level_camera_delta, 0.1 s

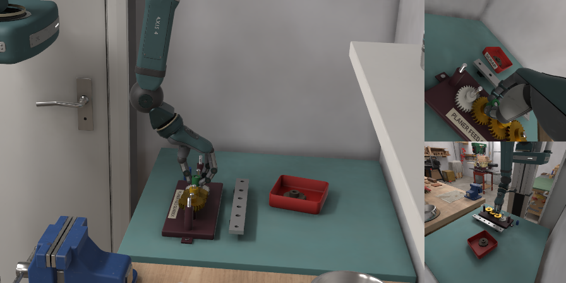R -18 702 1523, 0 100 0, 100 0 2, 11, tips 16 34 124, 21 57 125, 4 61 125. Camera 775, 1 37 93, 100 -3 0

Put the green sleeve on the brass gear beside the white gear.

R500509500500500500489t501511497i500493498m501496499
